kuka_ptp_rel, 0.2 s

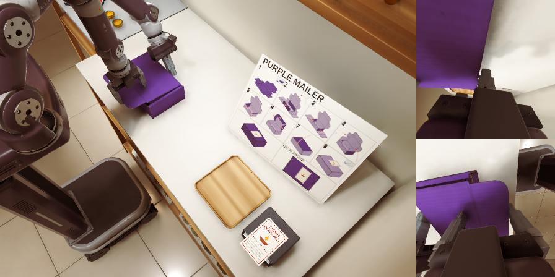R joints -27 32 38 103 -3 2 117, 358 -41 97, 7 4 -100, -100 -3 -7, 94. L joints -13 66 23 56 53 38 60, 542 -32 66, 2 -51 -86, 100 3 1, 0. Torso joints 808. Base. Camera 167 -734 917, 30 39 -87, 78 -62 -1

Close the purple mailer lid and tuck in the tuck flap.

R: PTP_REL {A1 0.14, A2 -1.70, A3 5.15, A4 2.07, A5 3.15, A6 -13.29, A7 -3.84}
L: PTP_REL {A1 -0.13, A2 -0.32, A3 0.36, A4 0.34, A5 0.43, A6 -0.27, A7 -0.40}
